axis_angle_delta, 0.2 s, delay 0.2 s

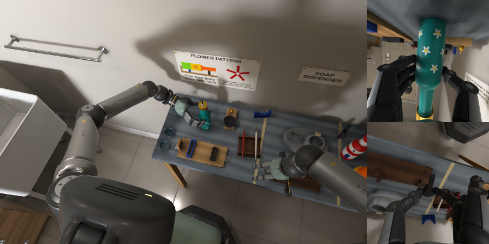R 441 -276 97, 18 9 -98, -42 91 0, 17, tips 0 -17 144, 23 90 140, 0 17 146, -23 81 144. L 588 81 93, -10 -94 -32, 99 -11 -1, 47, tips 0 35 145, 23 -29 146, 0 -30 146, -23 -27 146. Base. Camera 115 -157 1050, 38 30 -88, 37 -92 -15

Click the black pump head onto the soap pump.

right position: 2.8 7.4 7.3; rotation: 0.20 -0.62 0.76 2.2; gripper: 0.2; thumb: 0.0 2.8 -1.6; index: 0.0 -0.4 0.2; middle: 0.0 -4.3 -2.7; ring: 0.0 -0.3 0.1
left position: 0.0 0.1 0.0; rotation: -0.98 -0.18 0.10 0.1; gripper: 3.2; thumb: 0.0 -3.3 -1.1; index: 0.0 1.8 -0.4; middle: 0.0 1.9 -0.5; ring: 0.0 1.7 -0.5
base: 0.0 0.0 0.0
